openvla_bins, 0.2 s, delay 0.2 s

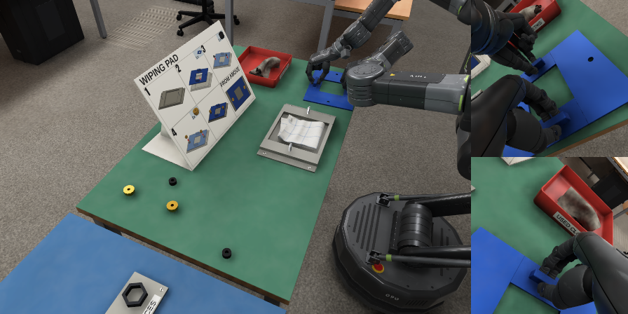R 313 -299 1287, 0 71 71, -94 -25 25, 7, tips 15 35 125, 24 57 125, 7 56 126, -10 40 62, -21 40 56. L 442 -266 1255, 0 71 71, 93 25 -25, 7, tips 15 -35 124, 24 -57 126, 6 -57 125, -10 -41 63, -21 -40 57. Base. Camera 720, 0 -71 -71

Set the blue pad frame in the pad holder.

124 117 107 128 128 128 0 128 128 128 128 128 128 128 128 128 128 129 127 128 129 126 124 117 107 128 128 128 0 128 128 128 128 128 128 128 128 128 128 128 126 128 128 128 128 128 128
